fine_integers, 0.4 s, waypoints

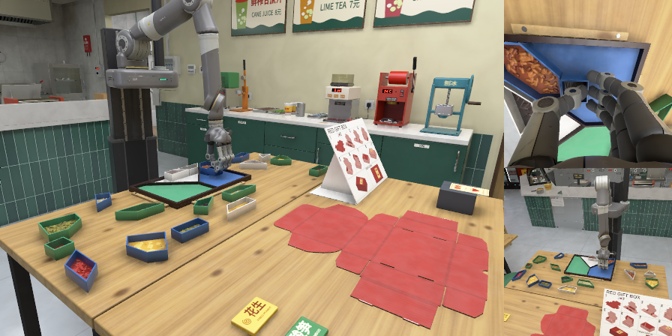R 443 226 57, 8 4 -100, 94 34 9, 0, tips 0 -12 175, 30 7 177, 0 9 178, -30 7 177. Base. Camera 1636 -419 448, -79 54 -28, 56 83 2
44328,22633,5667,17806,25305,1190,0,0,-1159,17519,3034,650,17733,0,901,17848,-3034,748,17700,0,0,0

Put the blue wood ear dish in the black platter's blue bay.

44236,22571,4839,17681,25386,1021,0,0,366,16784,3034,0,17474,0,-176,17431,-3034,98,17440,0,0,-3
